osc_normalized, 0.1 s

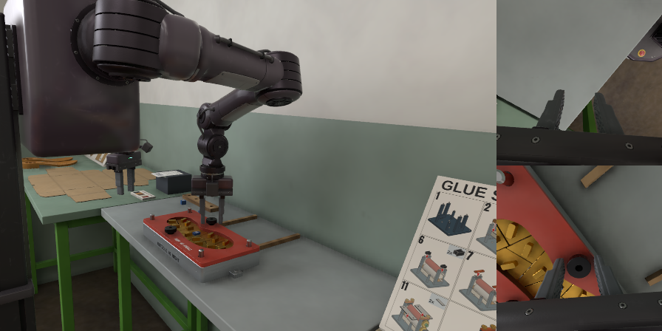R 394 69 62, 0 0 -100, 84 -54 0, 38. L 267 391 92, 1 0 -100, -87 -49 -1, 38. Base. Camera -119 -737 399, 61 77 -19, 79 -62 3

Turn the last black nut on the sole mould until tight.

[-0.001, -0.018, 0.034, 0.000, 0.000, 0.000, 0.31, 0.000, 0.000, 0.000, 0.000, 0.000, 0.000, 0.31, 0.000, 0.000, 0.000]
